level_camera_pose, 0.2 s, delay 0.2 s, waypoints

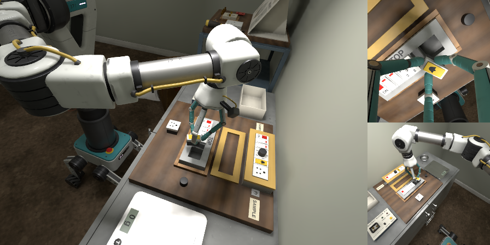R 73 448 408, -10 99 0, -99 -10 -6, 21, tips 0 -16 198, 15 8 200, -16 9 200. Camera 560, 4 69 73, 100 -6 0
R518612352490599500401490494021t500500500i500500500m500500500

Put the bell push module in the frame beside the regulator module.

R524615354489599504406489531007t500503499i489498497m512496496
